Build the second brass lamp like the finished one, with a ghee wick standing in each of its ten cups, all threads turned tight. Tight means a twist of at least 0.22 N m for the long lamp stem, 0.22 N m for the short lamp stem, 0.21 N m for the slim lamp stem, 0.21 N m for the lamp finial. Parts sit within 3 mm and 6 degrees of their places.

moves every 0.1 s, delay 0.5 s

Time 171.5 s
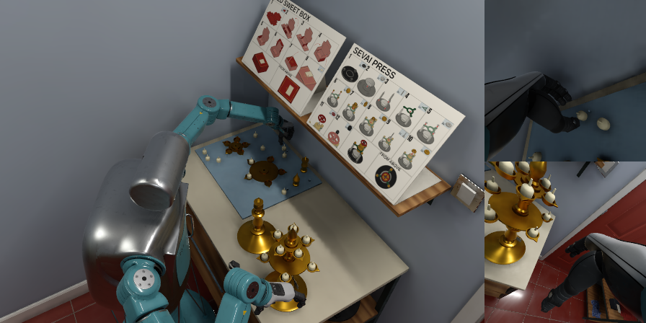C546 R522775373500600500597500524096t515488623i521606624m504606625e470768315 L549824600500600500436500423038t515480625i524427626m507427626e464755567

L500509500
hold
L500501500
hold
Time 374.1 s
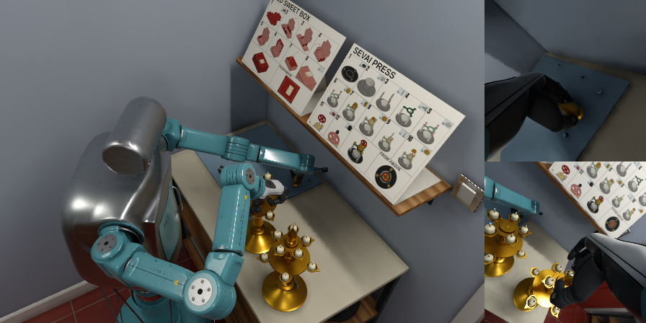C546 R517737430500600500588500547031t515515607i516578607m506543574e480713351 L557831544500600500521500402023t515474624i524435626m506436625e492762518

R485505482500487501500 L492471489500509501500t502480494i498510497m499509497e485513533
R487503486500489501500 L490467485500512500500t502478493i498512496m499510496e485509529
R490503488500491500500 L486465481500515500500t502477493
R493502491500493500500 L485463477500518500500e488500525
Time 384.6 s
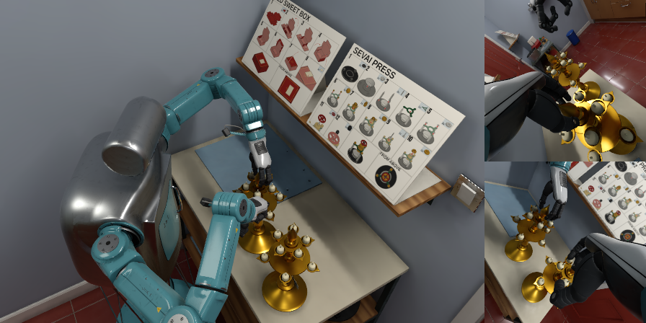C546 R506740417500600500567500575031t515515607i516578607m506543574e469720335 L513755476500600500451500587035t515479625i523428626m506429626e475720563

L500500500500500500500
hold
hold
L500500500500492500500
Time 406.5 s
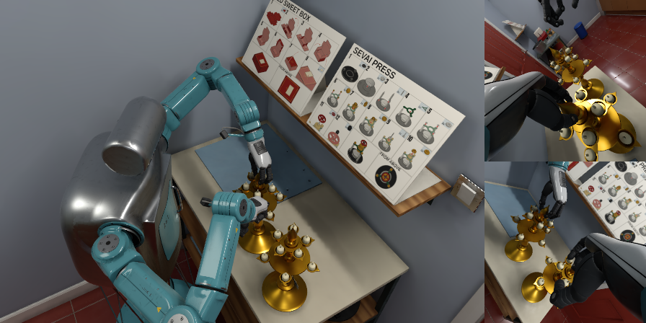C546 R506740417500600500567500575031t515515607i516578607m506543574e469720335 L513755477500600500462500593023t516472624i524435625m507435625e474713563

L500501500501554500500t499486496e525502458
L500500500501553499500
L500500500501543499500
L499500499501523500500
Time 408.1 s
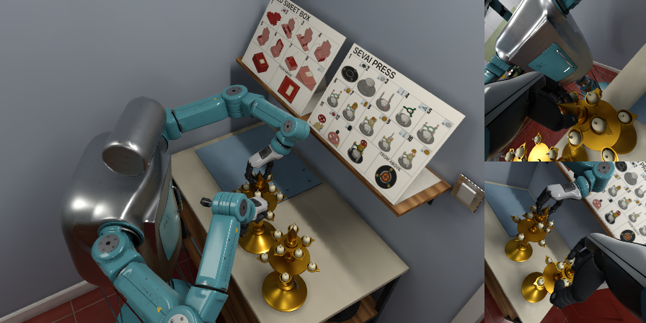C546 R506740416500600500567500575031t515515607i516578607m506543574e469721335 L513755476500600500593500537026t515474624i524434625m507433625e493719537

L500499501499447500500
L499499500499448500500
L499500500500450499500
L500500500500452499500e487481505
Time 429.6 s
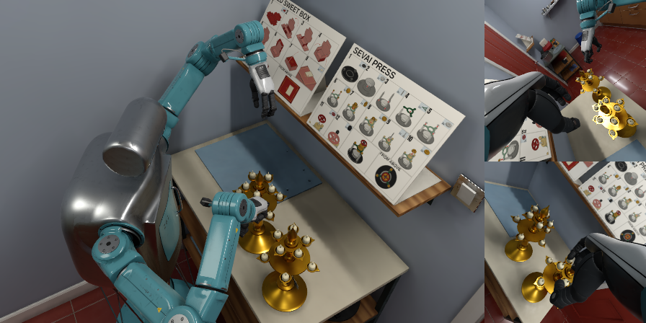C546 R506740417500600500567500575031t515515607i516578607m506543574e470721335 L514697494500600500452500588039t515481625i524427625m506427626e465692558

hold
hold
hold
hold
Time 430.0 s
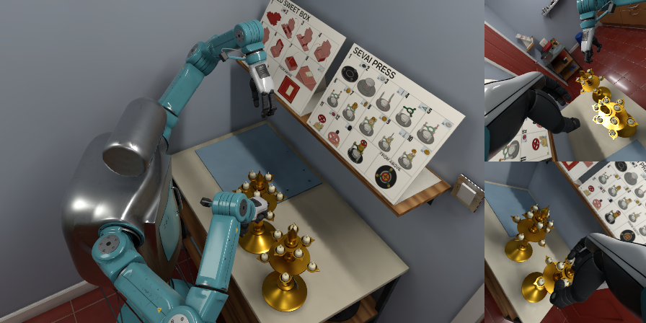C546 R506740417500600500567500575031t515515607i516578607m506543574e470721335 L514697494500600500452500588039t515481625i524427625m506427626e465692557

hold
hold
hold
hold
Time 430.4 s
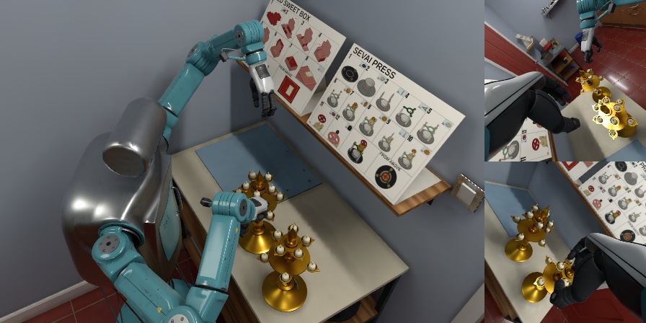C546 R506740417500600500567500575031t515515607i516578607m506543574e470721335 L514697494500600500452500588039t515481625i524427625m506427626e465692558

hold
hold
hold
hold
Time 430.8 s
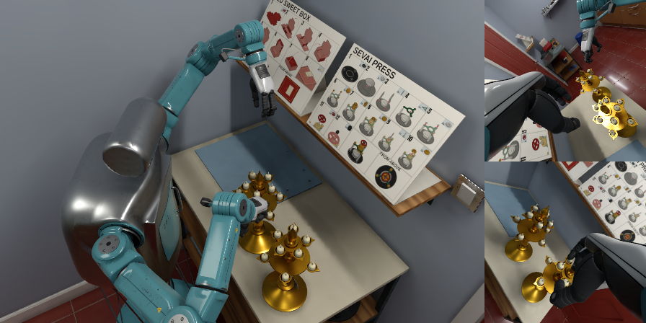C546 R506740417500600500567500575031t515515607i516578607m506543574e470721335 L514697494500600500452500588039t515481625i524427625m506427626e465692558

done
